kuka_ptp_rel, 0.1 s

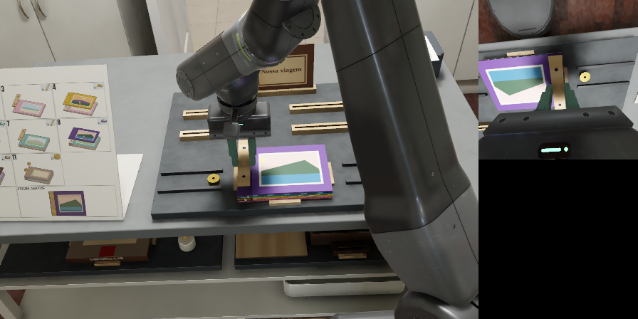R joints -40 38 91 0 51 42, 465 252 958, 0 0 -100, 4 100 0, 23. Torso joints 497. Base. Camera -198 222 1586, 72 4 -69, -2 -100 -8

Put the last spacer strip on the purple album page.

PTP_REL {A1 -0.12, A2 0.23, A3 0.11, A4 0.00, A5 -0.34, A6 0.12}
GRIP(0.0)
